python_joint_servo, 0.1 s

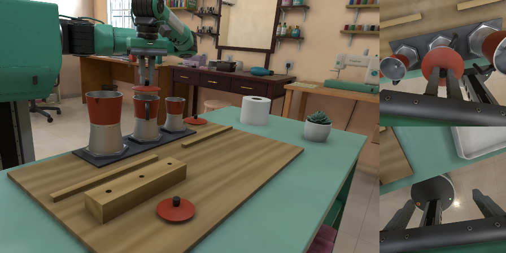R joints 108 52 -80 132 -65 100 -97, 380 -197 267, 1 0 -100, 0 -100 0, 110. L joints 87 71 -67 132 -77 105 -130, 405 315 212, 0 -1 -100, -22 -98 1, 14. Torso joints 594. Base. Camera 1099 -144 337, -69 65 -31, 67 74 6
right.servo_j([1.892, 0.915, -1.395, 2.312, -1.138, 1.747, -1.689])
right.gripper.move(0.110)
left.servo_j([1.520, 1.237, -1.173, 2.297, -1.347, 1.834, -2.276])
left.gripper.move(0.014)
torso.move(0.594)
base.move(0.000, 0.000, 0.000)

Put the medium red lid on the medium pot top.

left.servo_j([1.484, 1.250, -1.187, 2.312, -1.384, 1.803, -2.284])
left.gripper.move(0.009)
